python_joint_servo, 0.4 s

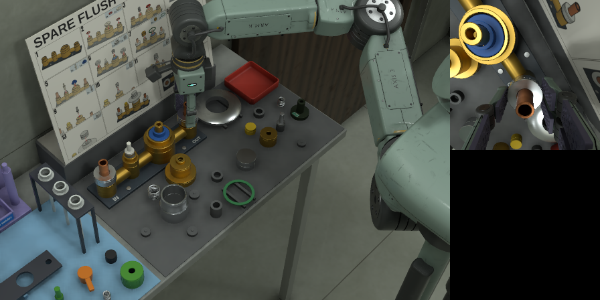R joints 44 110 -86 100 -70 90 -3, 721 74 77, 0 0 -100, 86 -51 0, 43. Torso joints 570. Camera -94 815 1246, 45 -47 -76, -70 -72 4
arm.servo_j([0.764, 1.917, -1.505, 1.738, -1.222, 1.573, -0.051])
arm.gripper.move(0.043)
torso.move(0.570)

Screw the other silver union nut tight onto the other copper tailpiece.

arm.servo_j([0.763, 1.918, -1.505, 1.734, -1.220, 1.574, -0.019])
arm.gripper.move(0.034)
